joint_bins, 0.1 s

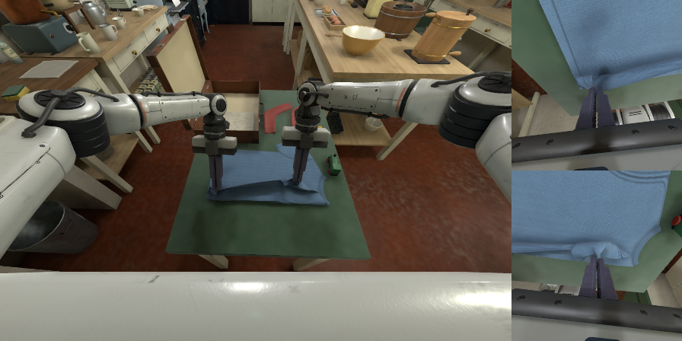R joints 88 20 -112 65 -63 87 -135, 453 -141 76, -43 3 -90, -8 -100 1, 4. L joints 83 12 -112 54 118 -95 33, 434 132 55, -55 4 -84, -9 -100 1, 4. Torso joints 404. Base. Head 0 55. Camera 142 0 562, 57 0 -82, 0 -100 0

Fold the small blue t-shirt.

124 123 128 116 129 131 121 11 125 124 128 120 128 125 125 12 128 128 128 128 128 128
